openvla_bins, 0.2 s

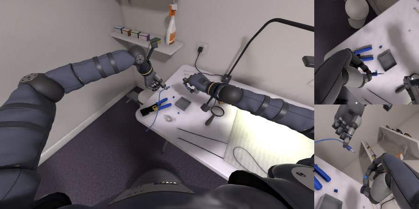R 162 -97 576, -20 6 98, -62 -78 -8, 0, tips 18 35 106, 19 56 108, 7 45 63, -10 43 56, -22 42 51. L 42 -91 561, 77 56 31, 37 0 -93, 0, tips 14 -41 124, 17 -53 126, 7 -45 62, -10 -43 56, -22 -42 51. Base. Head -6 52. Camera 1319, 0 -62 -78

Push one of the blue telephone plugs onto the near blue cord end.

110 114 129 144 131 155 1 128 128 128 128 128 128 128 128 128 128 128 128 128 128 128 128 128 128 128 128 128 0 128 128 128 128 128 128 128 128 128 128 128 128 128 128 128 128 128 128 128 128
